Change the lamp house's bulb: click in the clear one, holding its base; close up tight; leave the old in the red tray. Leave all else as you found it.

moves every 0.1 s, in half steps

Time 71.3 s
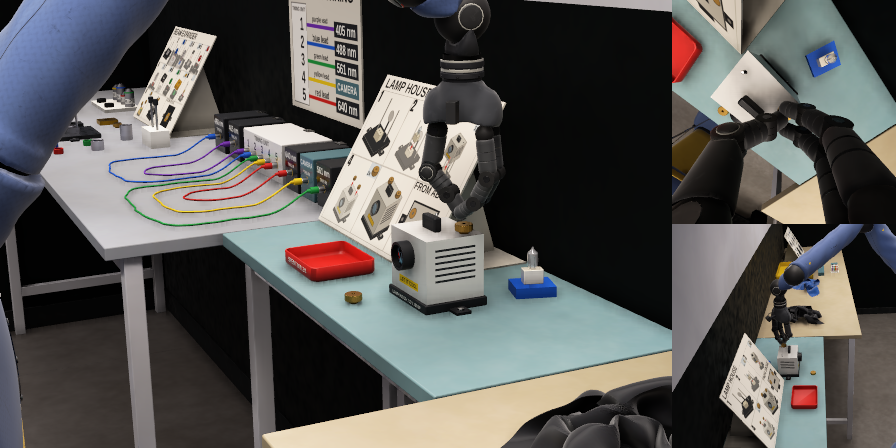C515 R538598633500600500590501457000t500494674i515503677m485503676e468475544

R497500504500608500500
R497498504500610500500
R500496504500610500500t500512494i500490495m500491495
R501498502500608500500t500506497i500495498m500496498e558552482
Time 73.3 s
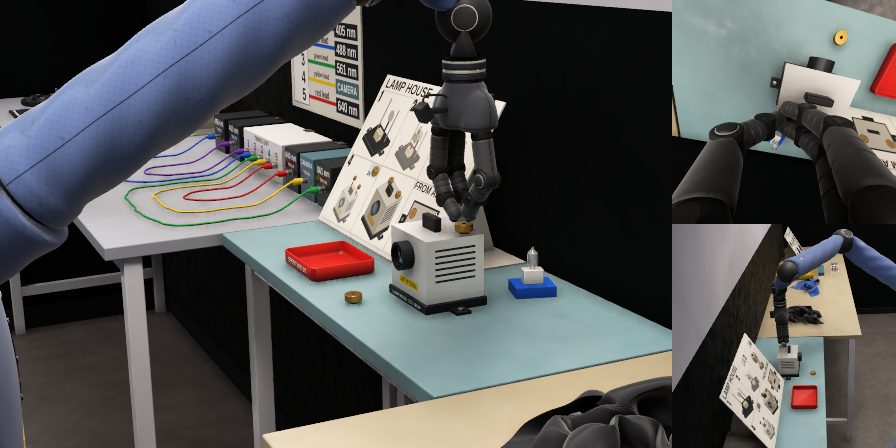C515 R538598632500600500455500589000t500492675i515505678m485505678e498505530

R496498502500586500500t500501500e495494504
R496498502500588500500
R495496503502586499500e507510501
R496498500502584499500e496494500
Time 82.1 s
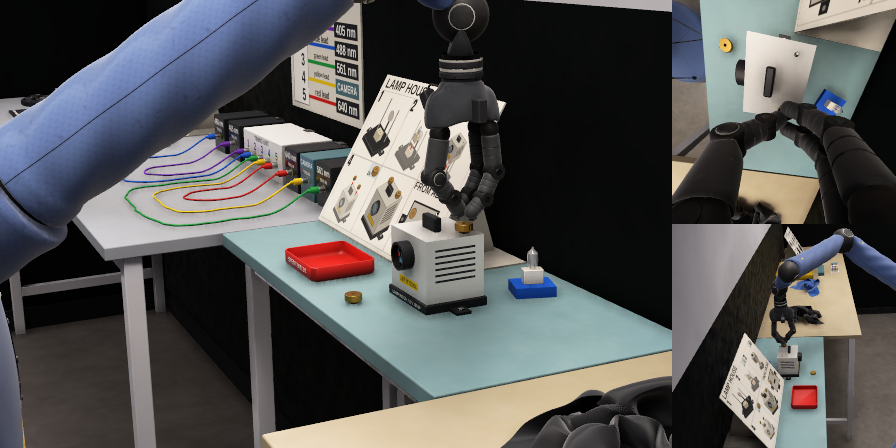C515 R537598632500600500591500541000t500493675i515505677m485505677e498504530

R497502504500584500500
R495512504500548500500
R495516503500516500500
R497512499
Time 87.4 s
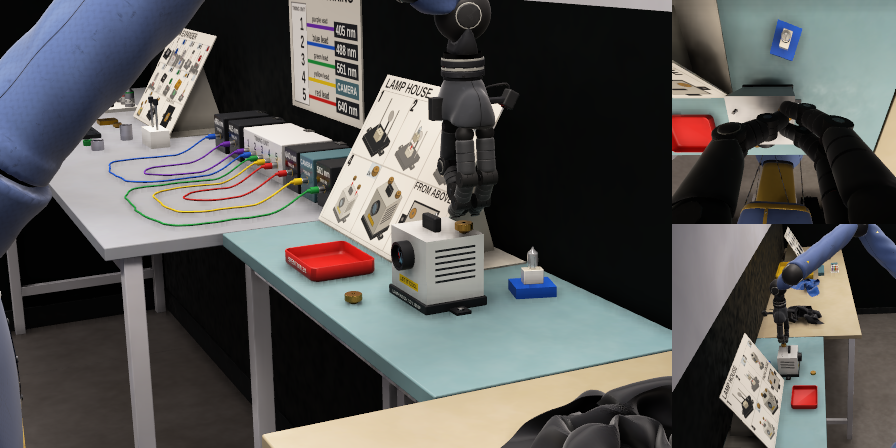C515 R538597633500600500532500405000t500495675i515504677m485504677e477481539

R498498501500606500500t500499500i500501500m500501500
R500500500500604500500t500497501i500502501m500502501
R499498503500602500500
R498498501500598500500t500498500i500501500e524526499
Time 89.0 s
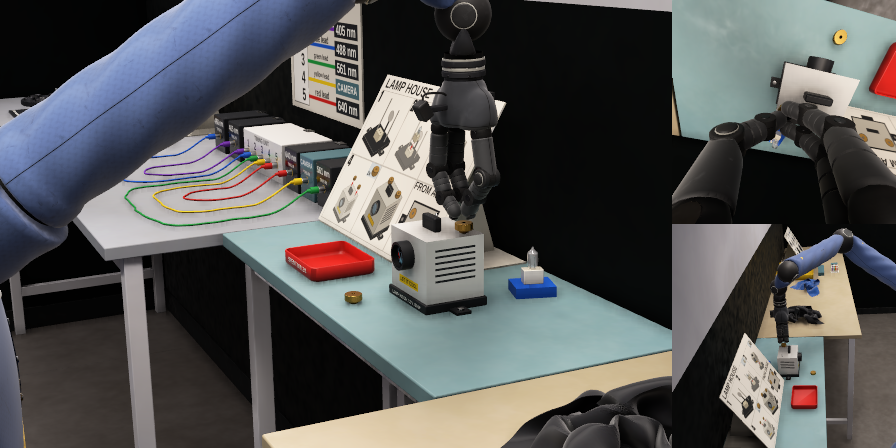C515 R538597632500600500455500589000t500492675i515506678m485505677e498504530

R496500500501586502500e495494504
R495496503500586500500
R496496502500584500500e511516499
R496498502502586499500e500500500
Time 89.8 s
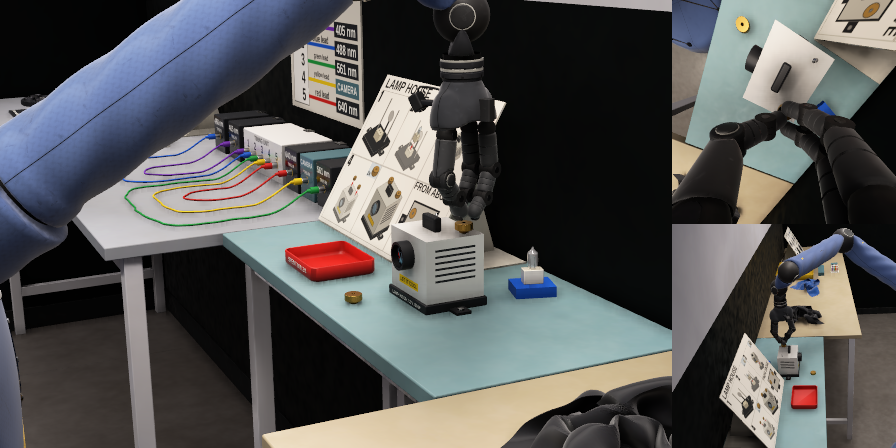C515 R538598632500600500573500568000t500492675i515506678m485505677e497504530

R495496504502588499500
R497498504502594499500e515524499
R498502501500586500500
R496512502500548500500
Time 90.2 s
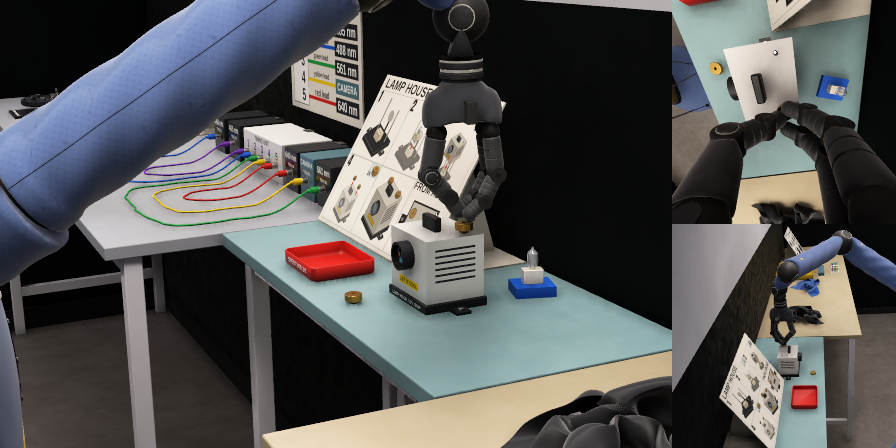C515 R538598632500600500599500513000t500492675i515506678m485505677e499506530

R495518503
R496512502
R498508501500486500500t500505498i500495498m500496498
R498510501498450501500t500511495i500490496m500490496e497496504
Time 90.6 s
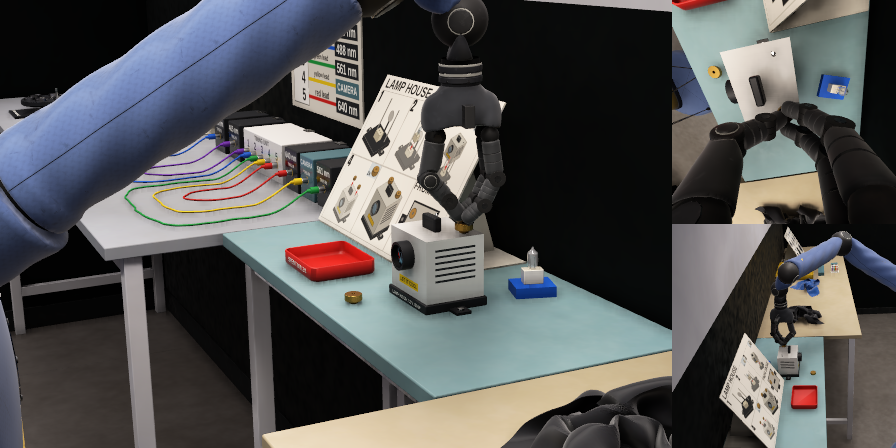C515 R537599632500600500598500518000t500493675i515505677m485505677e500508530

R497508499498418501500t500516492i500486494m500486494e491486504
R497508499498402501500e488484504
R499508498498400501500e488484504
R499508498497398499500e487482504
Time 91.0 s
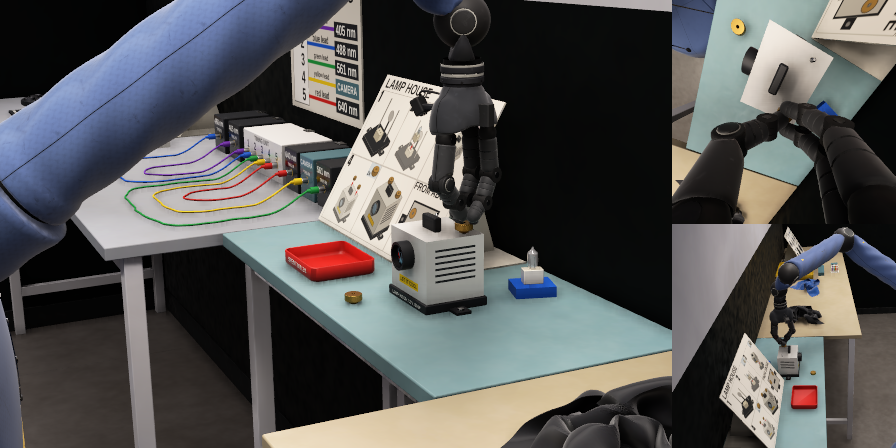C515 R538599632500600500564500577000t500495674i515504677m485503677e497503530

R499508498499396498500e485480505
R499508498500396500500e483480506
R501508497498396501500e485480510
R502508499497398499500e484480512
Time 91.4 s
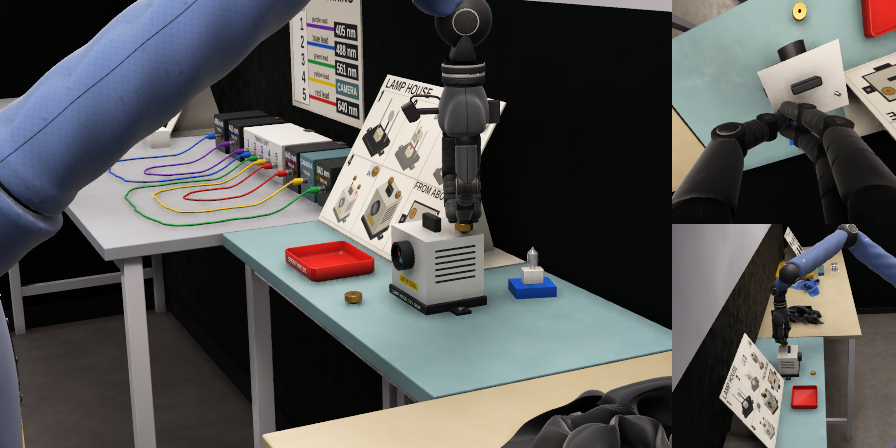C515 R538599632499600500494500600000t500495674i515504677m485503677e492497532

R500508500499398498500e481478512
R502508499499398498500e479478512
R503508501499396498500e478476515
R503508501499394498500e478476518
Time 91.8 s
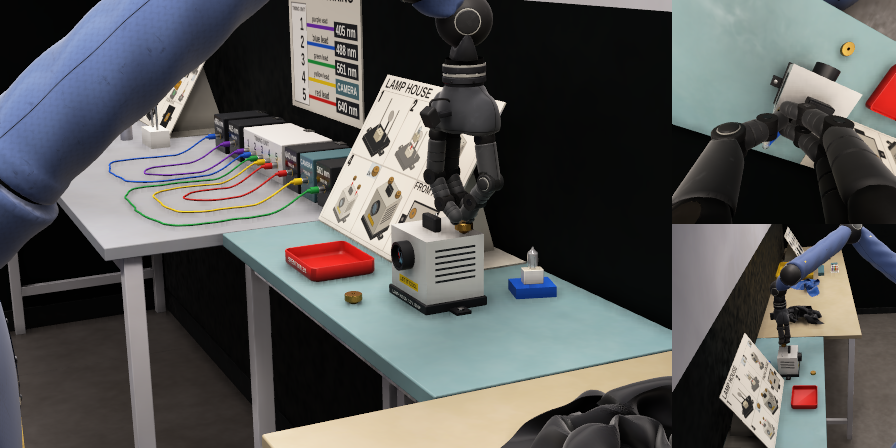C515 R538599632499600500428499569000t500495674i515504677m485503677e487491534

R501508502499394498500e476476519
R501508502499392498500t500510495i500490496m500491496e474476520
R501508502499394498500t500506498i500493498m500494498e472474520
R500508504499392498500t500502499i500496499m500496499
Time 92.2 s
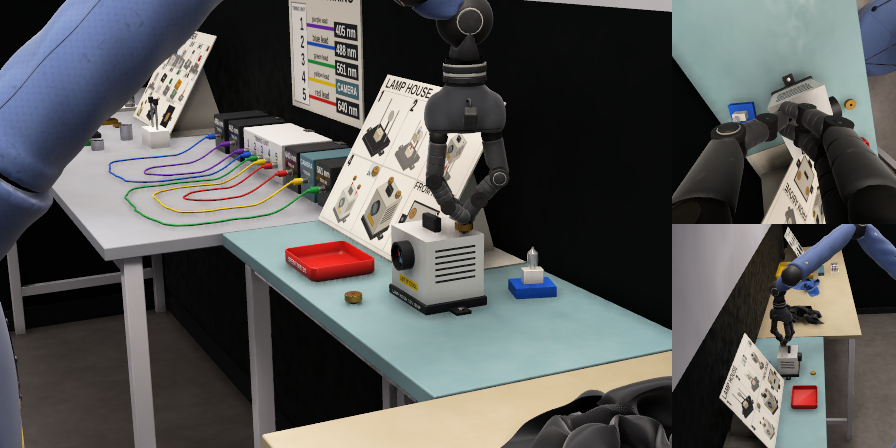C515 R538599633499600500400499498000t500494675i515504677m485504677e480484538

R500508504499390498500t500501500i500498500m500498500
R499508503499388498500
R497508504499388498500e466476526
R497508504499386498500i500497499e463474529
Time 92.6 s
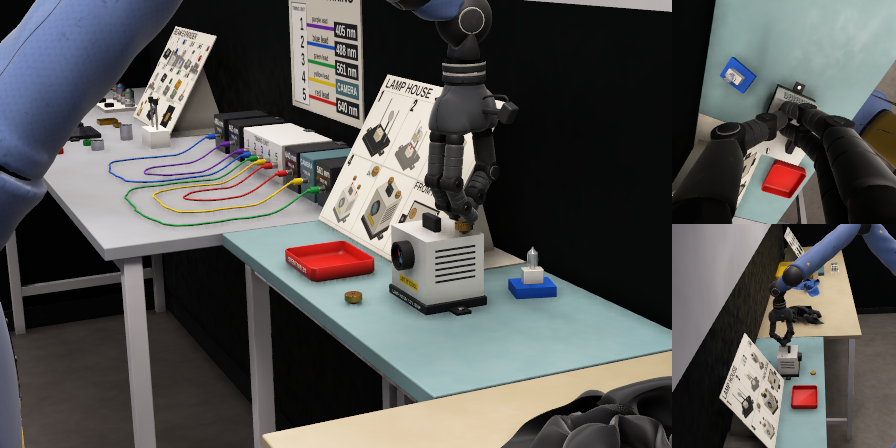C515 R538599633500600500432500426000t500493675i515505677m485504677e472478543

R497508504500386500500e464476531
R496508502500384500500
R496508502499390498500e474486524
R496508502499398498500e490496512
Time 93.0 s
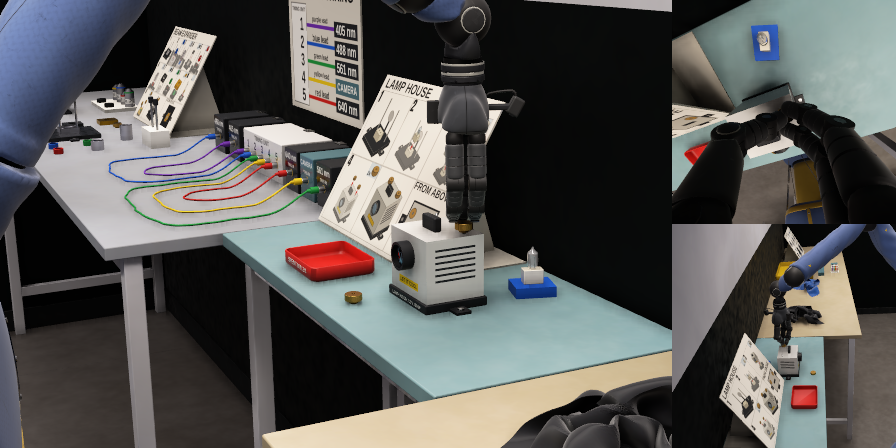C515 R538599633500600500506500400000t500493675i515505677m485504677e464473549

R496508502500400500500e501502502
R496508500500400500500e506504499
R497508499500402500500e506506499
R497508499499400498500e506506499
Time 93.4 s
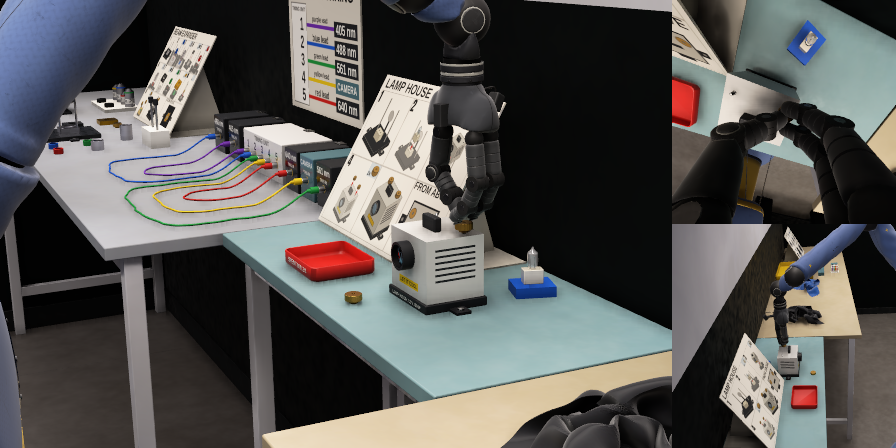C515 R538599633499600500564500423000t500493675i515505677m485504677e463472549

R497508499499400498500e506506499
R497508499500400500500e509504500
R498508501500402500500e509506500
R498508501499408498500e509506500
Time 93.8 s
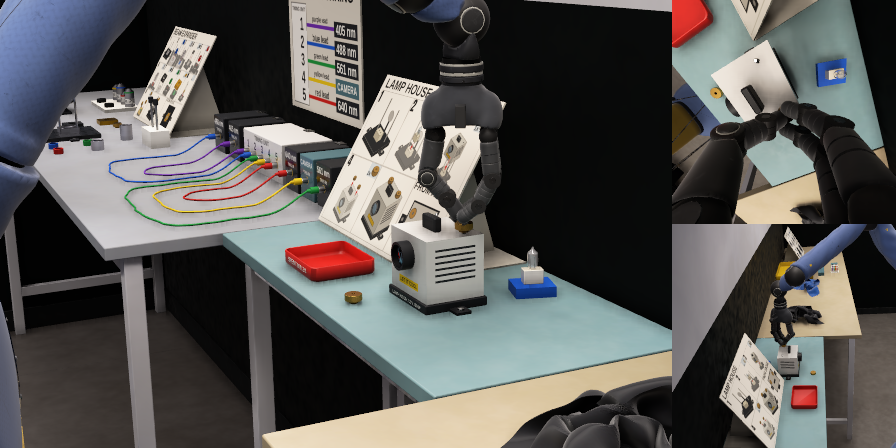C515 R537599633500600500600500492000t500493675i515505677m485503677e463472549

R498508501499440498500e508506503
hold
hold
hold
R498496501t500501500i500499500m500500499
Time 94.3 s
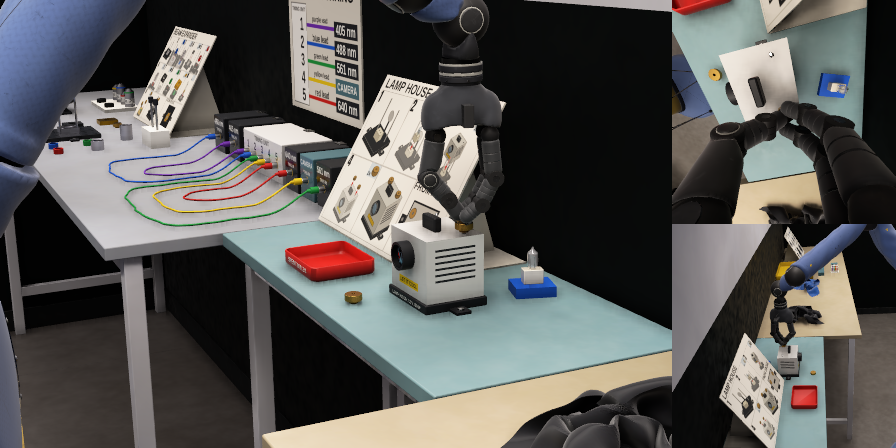C515 R537599633500600500599500510000t500493675i515505677m485503677e463472549

R498486501500502500500t500493501i500506501m500508501
R498486501500520500500t500486501i500515501m500516501
R496490500500542500500t500483501i500517500m500518501
R498496501500566500500i500513500e537524480
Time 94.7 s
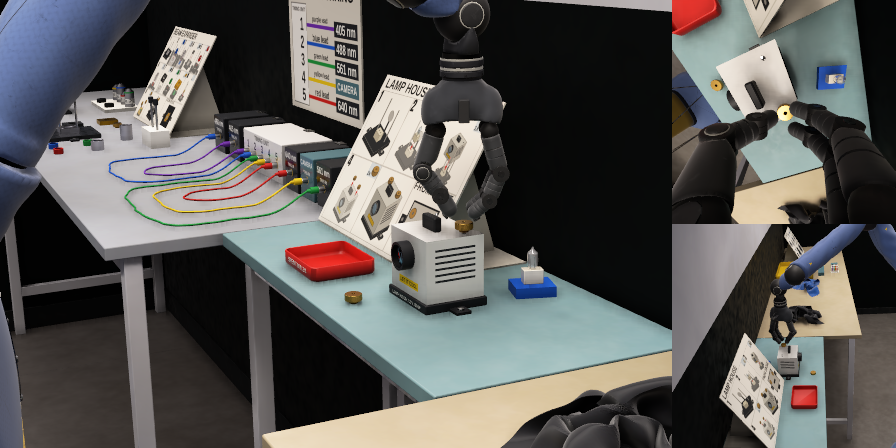C515 R537597632500600500599500488017t500479676i515518678m485519678e464472547

R499498503500584500500e568546462
R499500503500592500500e592568450
R500500500500592500500e580566463
R498498501500594500500
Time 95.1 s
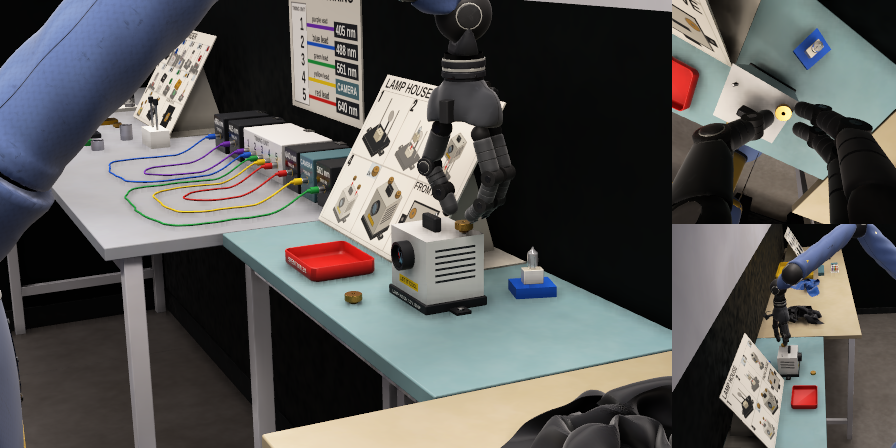C515 R538598632500600501570501429025t500475676i515523678m485523678e479483537

R495496504498592501500
R495496504498594501500
R499500503500592500500
R501500502500590500500e525526497
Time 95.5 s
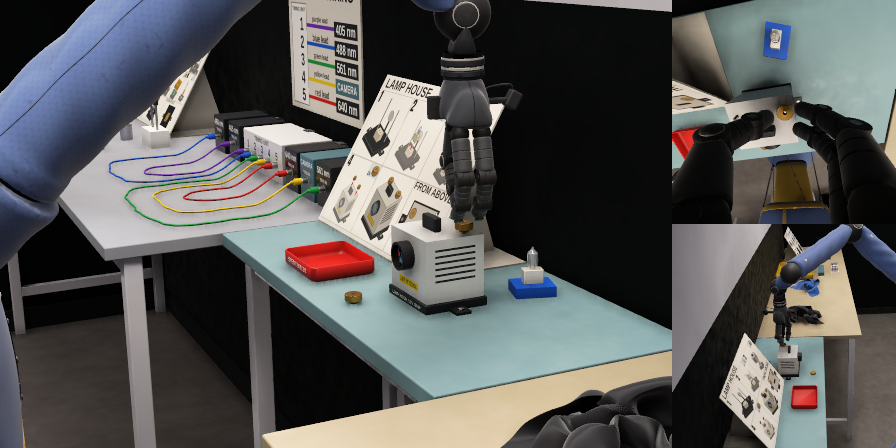C515 R538597633500600501509501400025t500475676i515523678m485523678e486490534

R500498500500586500500e517518503
R497496504500588500500
R497498504500590500500e522526500
R501502502500588500500e508510507
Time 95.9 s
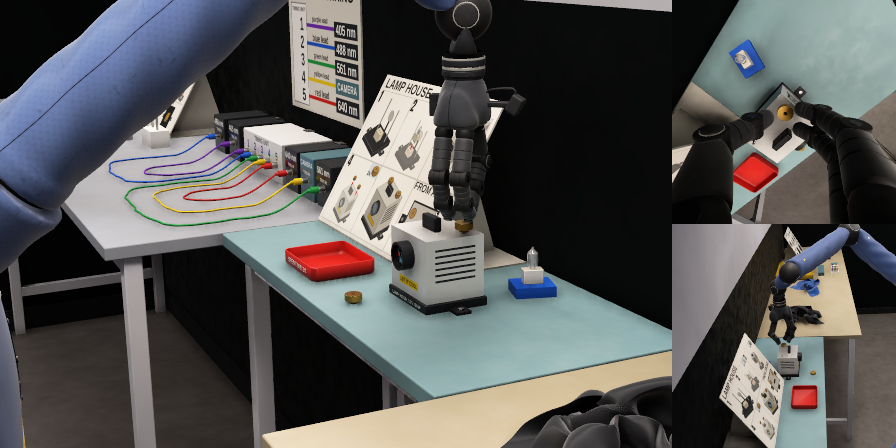C515 R539597633500600500445500416025t500475676i515523678m485523678e489494533

R500502500500582500500e504506507
R496508502500554500500
R496516502500522500500
R498520501
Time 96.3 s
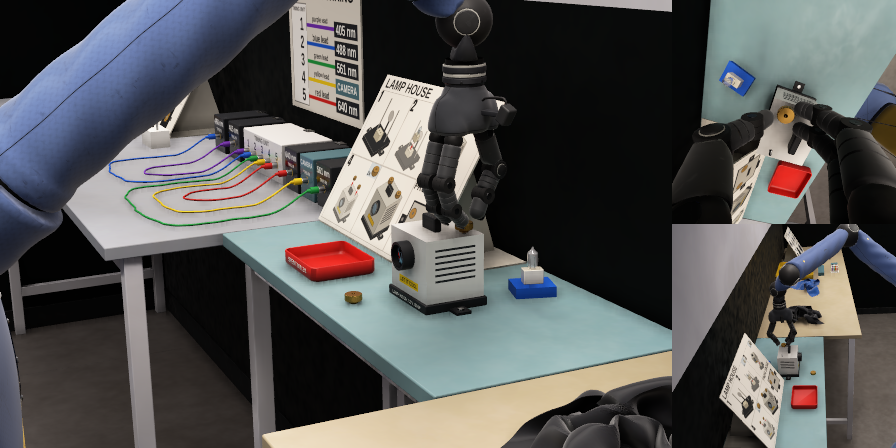C515 R539600633500600500421500438025t500475676i515523678m485523678e490495533

R498518501
R498508501
R496500502
hold
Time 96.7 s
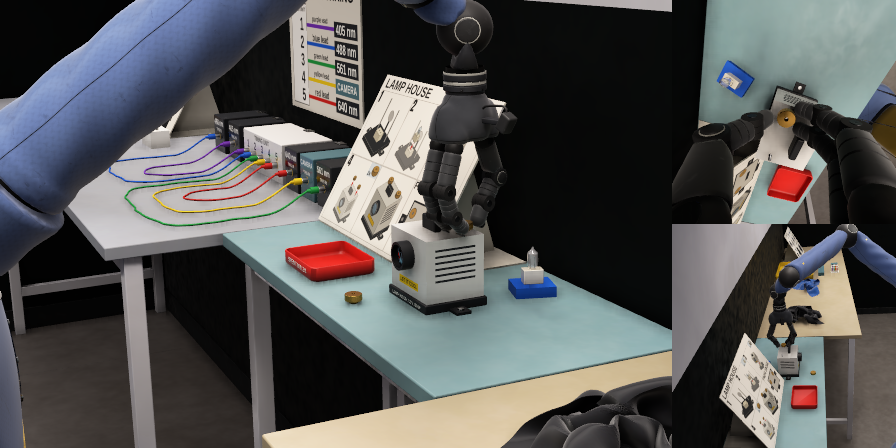C515 R539602633500600500421500438025t500475676i515523678m485523678e492497533

hold
R498498501t500502500i500497500m500497500
Rt500510500i500495500m500494500
Ri500495500
Rt500505500i500495500m500494500
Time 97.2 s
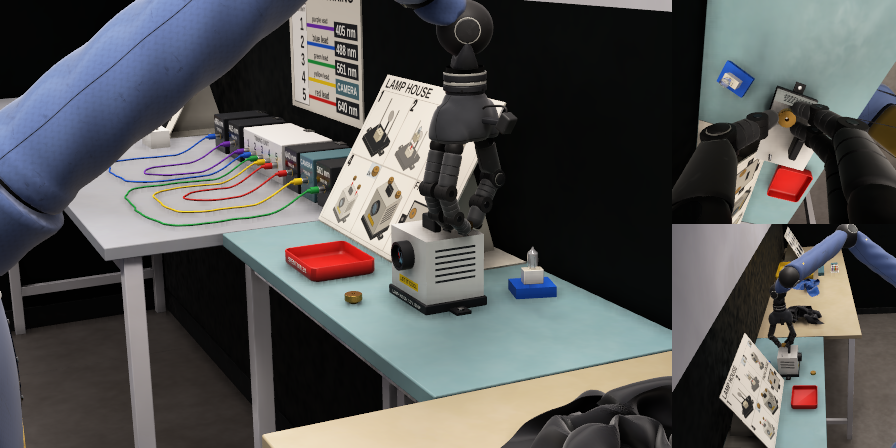C515 R539602633500600500421500438015t500481677i515519679m485519679e492497533

Rt500501499i500499499m500498499
Rt500504498i500497499m500496498
Rt500508497i500495498m500494497
Rt500509497i500494498m500493498
R496498502500498500500
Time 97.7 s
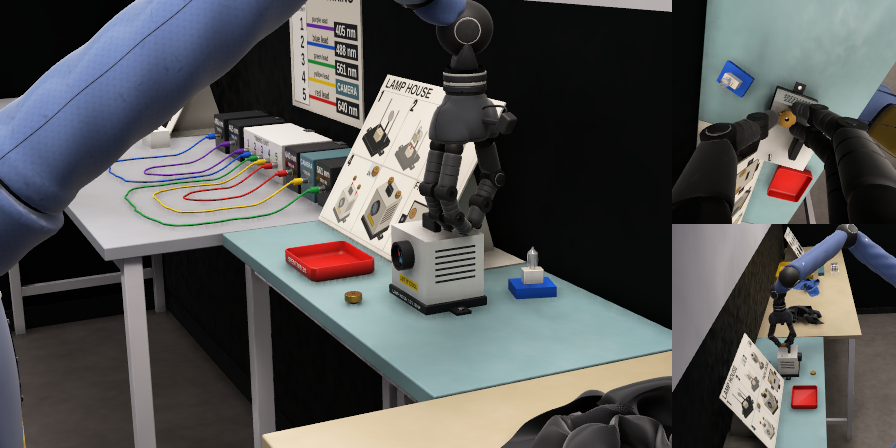C515 R539602633500600500421500438014t500482677i515518678m485518678e492497533

R496498502500484500500
R496498500500462500500
R496496500499438498500
R496496500499420498500e478476515
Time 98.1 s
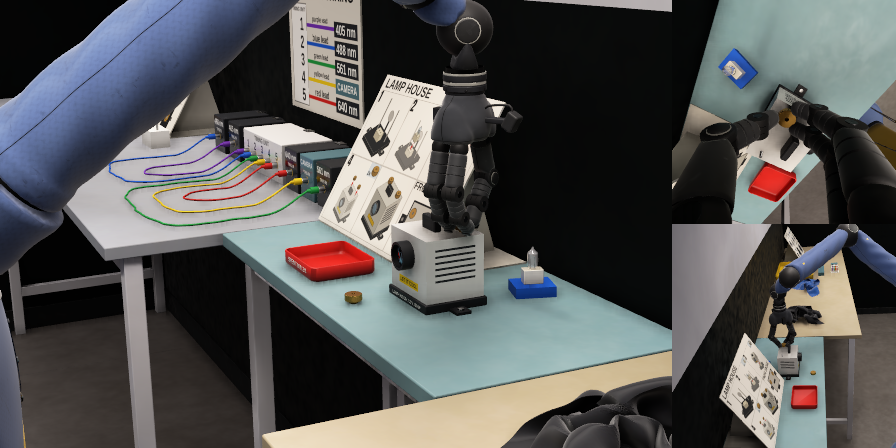C515 R539602633500600500440500420013t500482677i515518678m485518678e490495534

R494498501500410500500
R496498500500408500500
R497498499499406498500
R496496500499408498500
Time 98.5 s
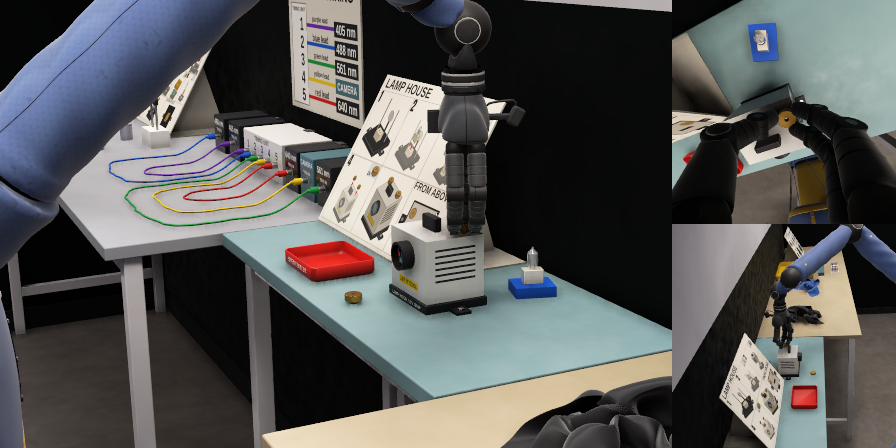C515 R538602633500600500504500400013t500482677i515518678m485518678e484489536

R496498500500410500500e472472520
R496498500498412501500
R497496499499428498500e488490512
R498498501499450498500e508508498
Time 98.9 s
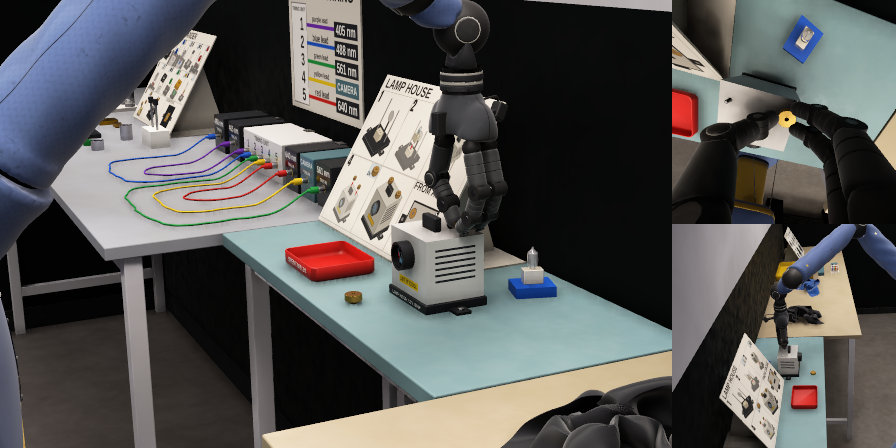C515 R538602633500600500557500418013t500482677i515518678m485518678e479483539

R498498501500474500500
R498498501
hold
hold
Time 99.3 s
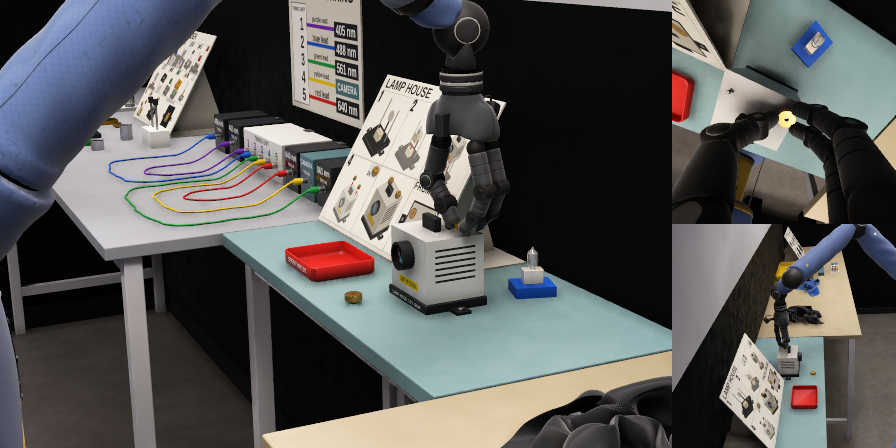C515 R537602633500600500570500428013t500482677i515518678m485518678e479484539

R498488501e508508498
R498476501e509510496
R497464499e508506494
R487458497500502500500e498498492
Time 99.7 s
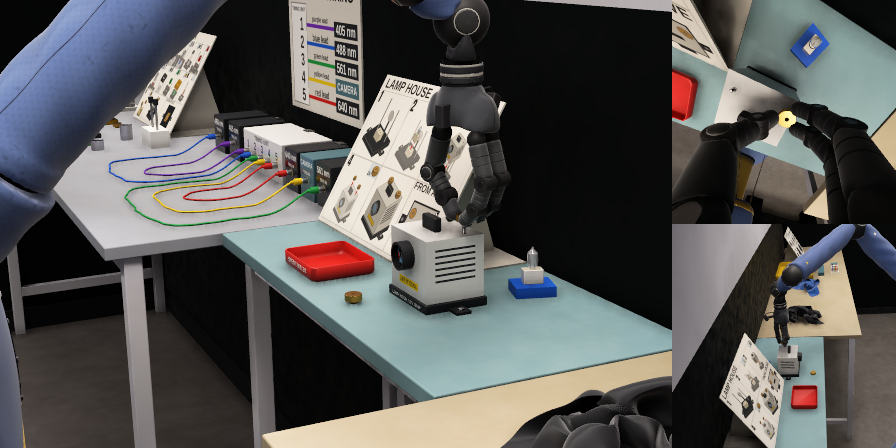C515 R538598633500600500570500428013t500482677i515518678m485518678e480484537

R459464489500512500500
R428476475500524500500
R407484465500532500500
R402496464500534500500
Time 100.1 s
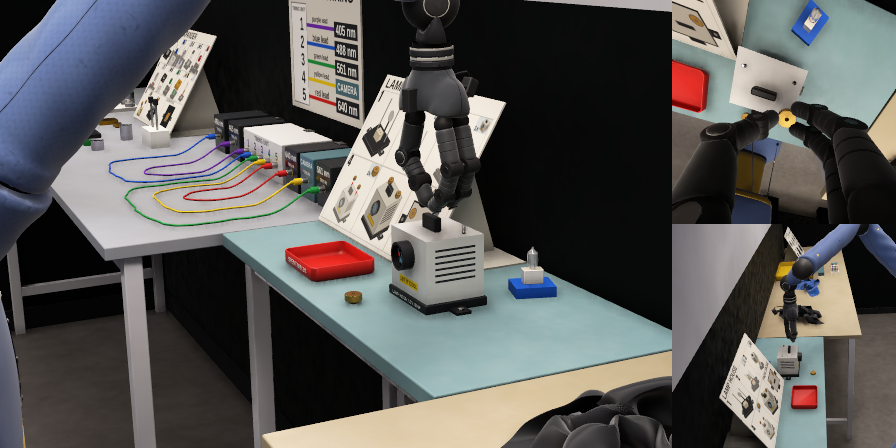C515 R525593628501600501558500418013t500482677i515518678m485518678e478482526

R401512466498534501500
R409530469499530503500
R438560479499520503500e528526471
R468588489499510503500e539540494
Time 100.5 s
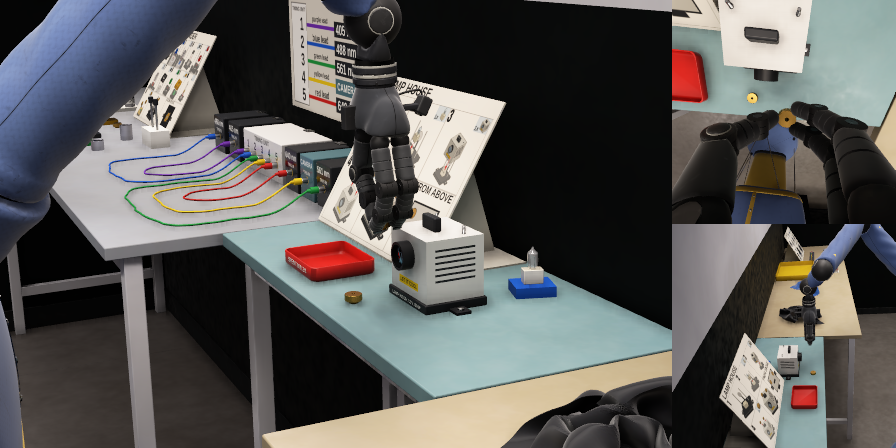C515 R507599621501600500540500408013t500482677i515518678m485518678e481484516

R486602498499504503500e547550510
R494600501e547552510
R498582501e538544510
R496564500
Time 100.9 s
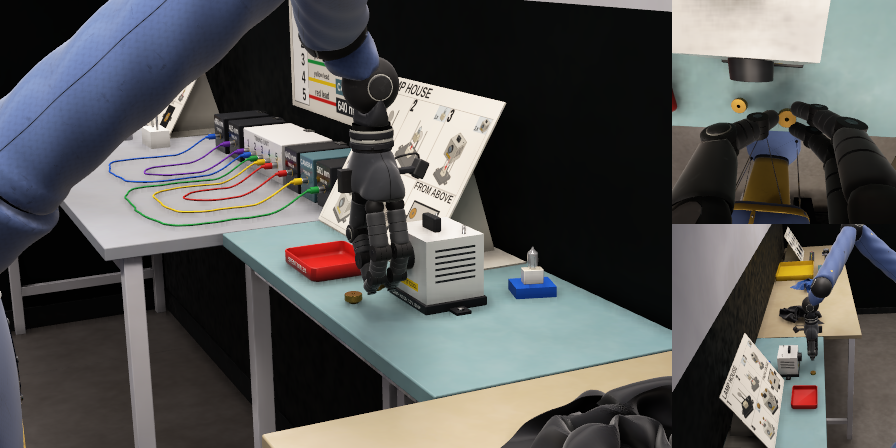C515 R506621621500600500538500408013t500482677i515518678m485518678e490493519

R496542500
R498528501
R498520501
R498516501
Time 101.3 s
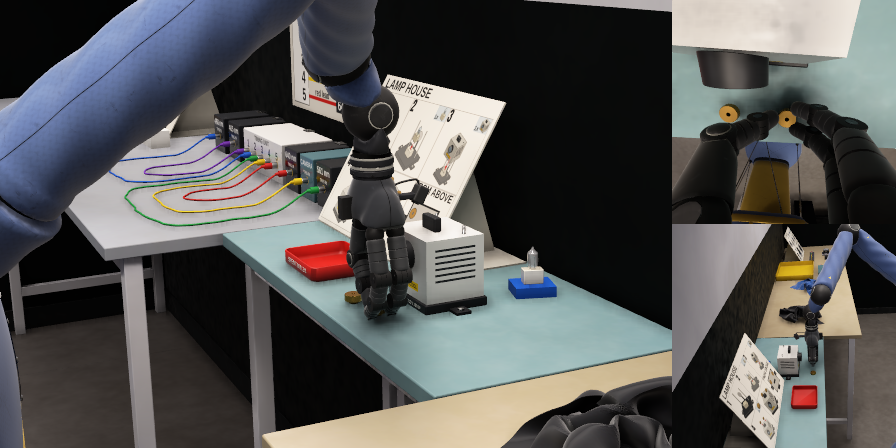C515 R506628621500600500538500408013t500482677i515518678m485518678e493498520

hold
hold
Rt500506498i500497499m500496498
Rt500502499i500499499m500498499
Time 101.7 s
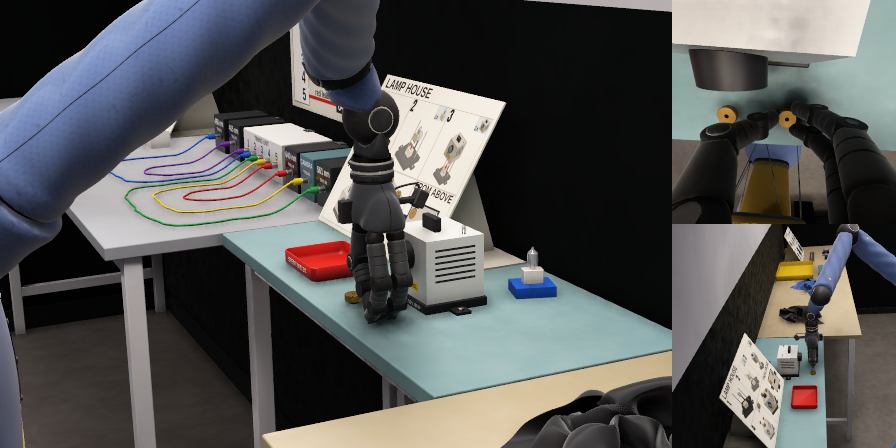C515 R506629621500600500538500408013t500482677i515518678m485518678e493498520

R498500501t500499500i500501500m500501500
Rt500497500i500502500m500502500
Rt500496500i500503500m500503500
Rt500495500i500504500m500505500
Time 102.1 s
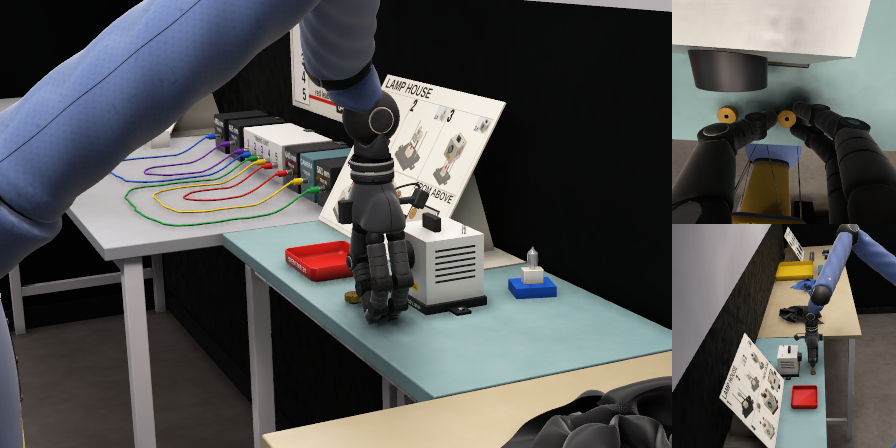C515 R506629621500600500538500408018t500480676i515521678m485520678e494498520

Rt500493500i500506500m500506500
Rt500493500m500506500
Rt500494500m500505500
Rt500496501i500503501m500504501
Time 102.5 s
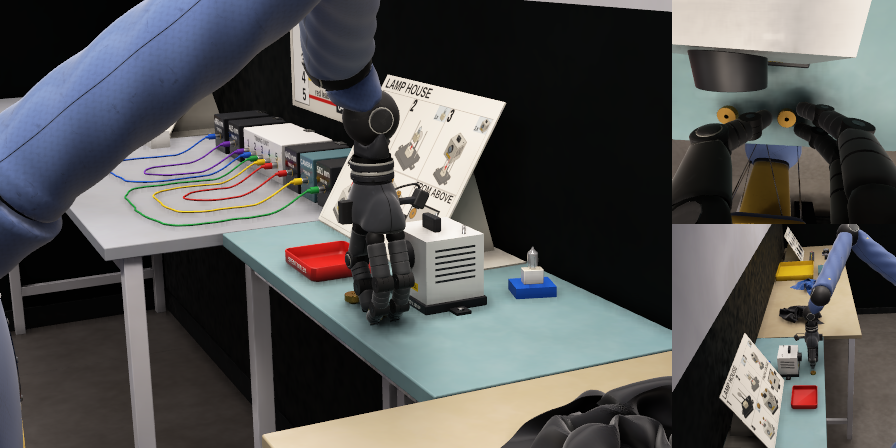C515 R506629621500600500538500408030t500472676i515525678m485526678e494498520

R496498502t500497501
R496486502t500502500i500499500m500499500
R498472501t500506499i500495499m500495499
R498450501t500509497i500493498m500493498
R496432502t500507498e474468488
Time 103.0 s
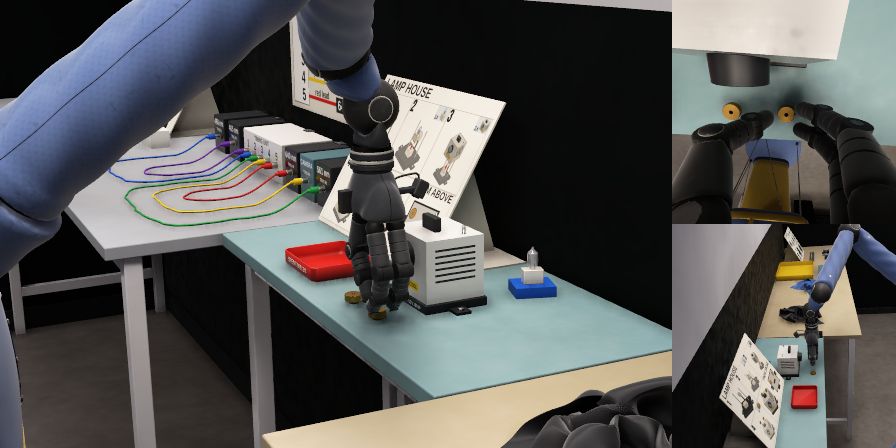C515 R506626621500600500538500408026t500475676i515523678m485524677e491496518

R496410502t500497501i500502501m500502501e465456488
R499394503500502500500e458452487
R504390507500514500500
R513398514498532501500
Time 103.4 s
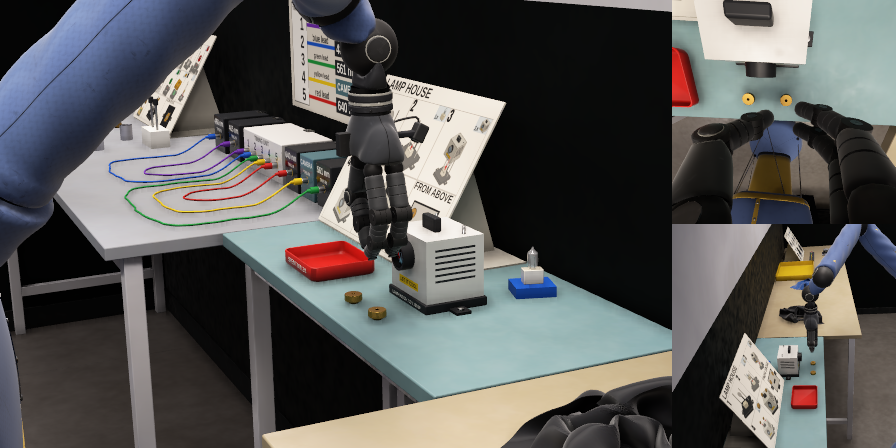C515 R506603621500600501534501406026t500475676i515524678m485524678e483486515

R530430530498566501500i500501500
R544462545500598500500
R551488549500610500500e528530553
R550498547500610500500e529532555
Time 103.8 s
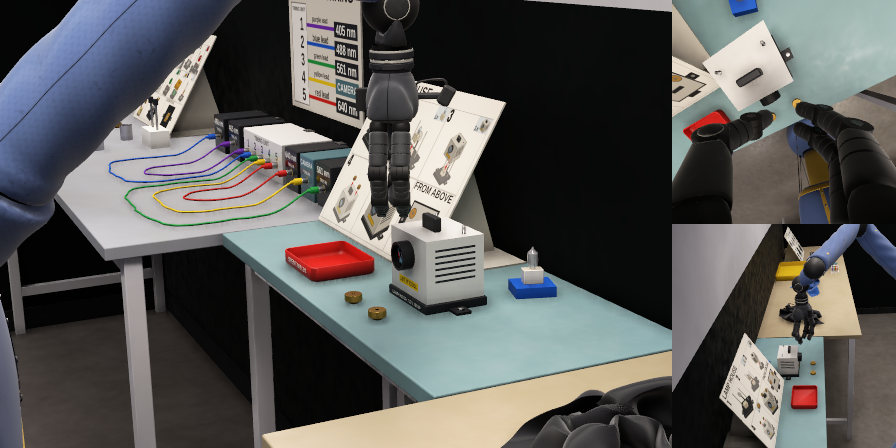C515 R515593629500600500473500404027t500474676i515524678m485524678e484487523

R547498546500610500500e531536554
R544500545500604500500e528538553
R537508535499584498500e511520546
R526518525499560498500e494498538
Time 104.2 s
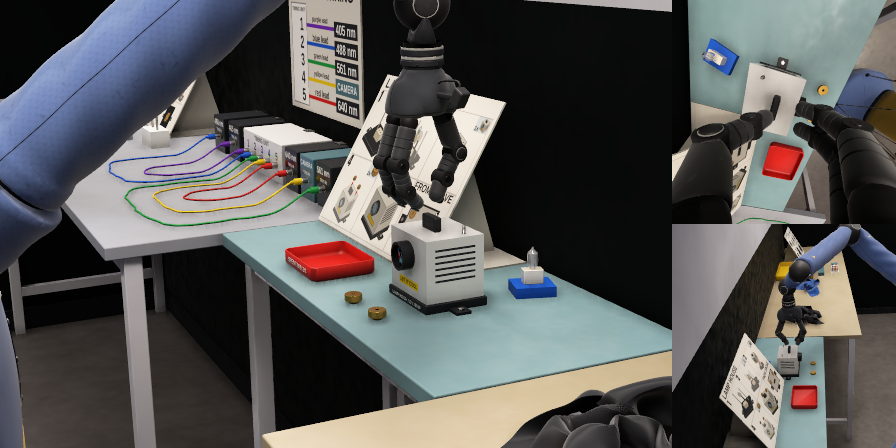C515 R525594638499600500415499448027t500474676i515524678m485524678e489493533

R512524514501534497500e487488524
R502528508501514497500e498500510
R499528503
R500522500
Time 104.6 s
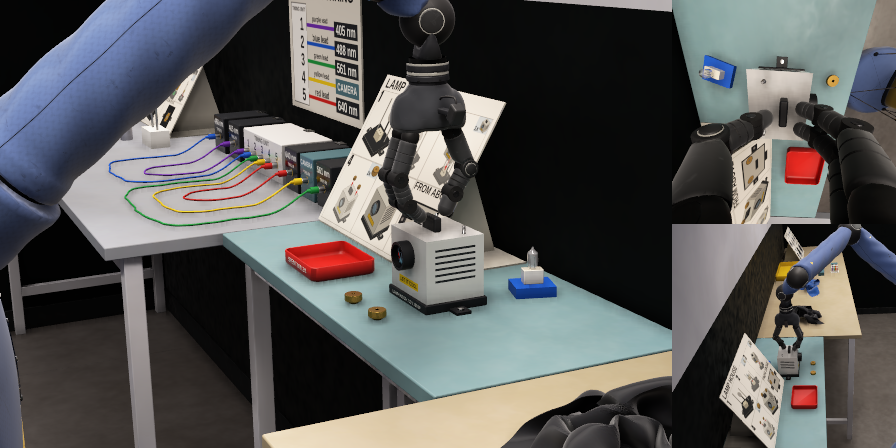C515 R527600640500600500407500462027t500474676i515524678m485524678e487492537

R498512501
hold
hold
hold
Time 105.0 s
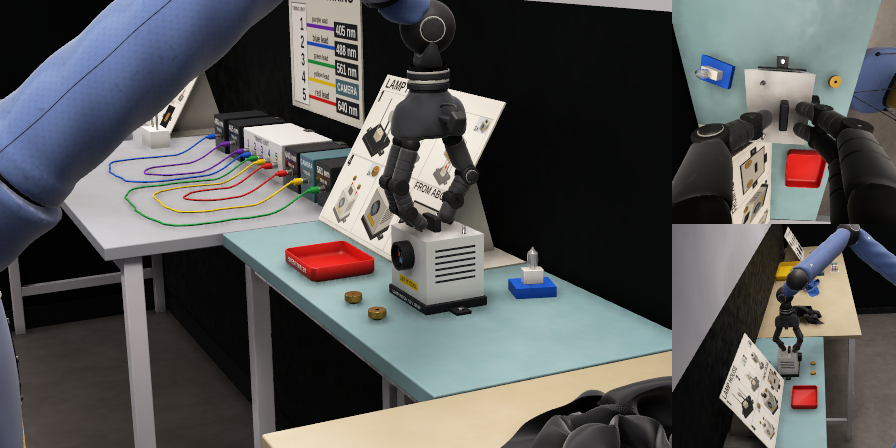C515 R527602640500600500407500462027t500474676i515524678m485524678e488493537

Rt500503500i500496500m500497500
Rt500504500i500495500m500495500
Rt500504500i500495500
Rt500504500i500495500m500495500
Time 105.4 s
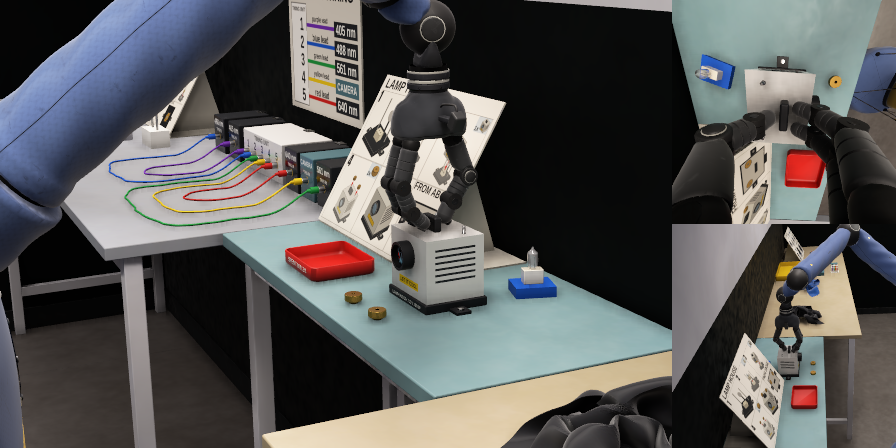C515 R527602640500600500407500462019t500478676i515520678m485520678e488493536

Rt500504500i500495500m500495500
Rt500504500i500495500m500495500
Rt500504500i500495500m500495500
Rt500504500i500495500m500495500
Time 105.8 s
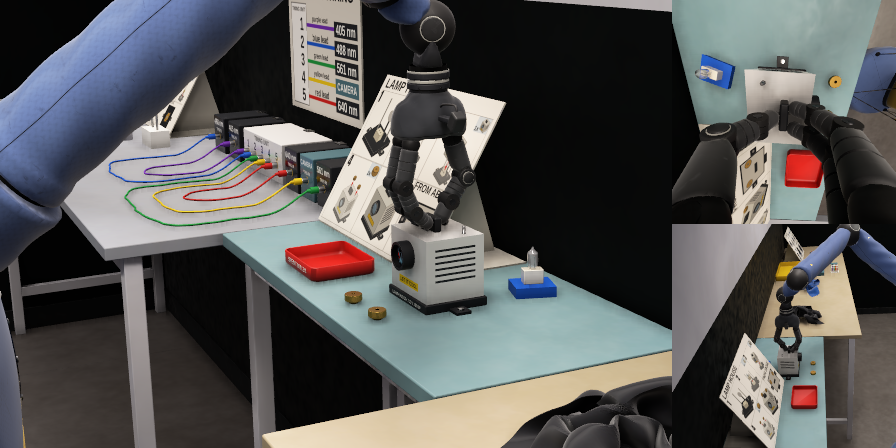C515 R527602640500600500407500462009t500483677i515515679m485515679e488493536

R498498501t500499500i500499500m500499500
Rt500508497i500493497m500493497
Rt500518491i500486493m500486493
Rt500526487i500480491m500480491
Ri500481491m500481491
